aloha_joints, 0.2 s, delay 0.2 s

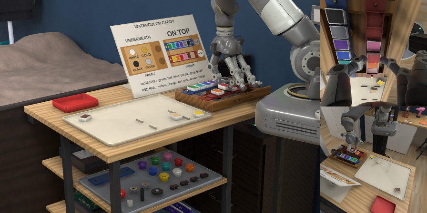R joints -25 37 -66 118 24 65 113, 457 -218 84, -3 2 -100, -97 26 3, 36, tips 0 -31 176, 30 118 163, 0 29 178, -30 118 163. Torso joints 703. Camera -443 1458 639, 55 -77 -33, -82 -58 -1
[-0.434, 0.650, -1.157, 2.056, 0.419, 1.138, 1.973, 0.24, 0.000, -0.031, 0.176, 0.030, 0.118, 0.163, 0.000, 0.029, 0.178, -0.030, 0.118, 0.163, 0.703]

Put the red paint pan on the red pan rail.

[-0.436, 0.655, -1.156, 2.058, 0.425, 1.131, 1.976, 0.14, 0.000, -0.027, 0.175, 0.030, 0.118, 0.163, 0.000, 0.025, 0.177, -0.030, 0.119, 0.162, 0.703]
